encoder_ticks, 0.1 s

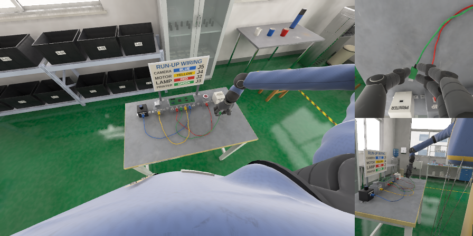R joints 84 61 -115 113 -58 -23 52, 639 -411 80, 16 -5 -99, 8 100 -4, 12, tips 0 -19 176, 15 15 178, -15 15 178. Torso joints 879. Camera 124 -14 880, 53 -4 -85, -9 -100 0
3000,2738,738,3331,1384,1784,2642,12,0,-19,176,15,15,178,-15,15,178,879

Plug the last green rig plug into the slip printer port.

3013,2745,737,3279,1403,1815,2448,0,0,-13,174,15,11,177,-15,11,176,879
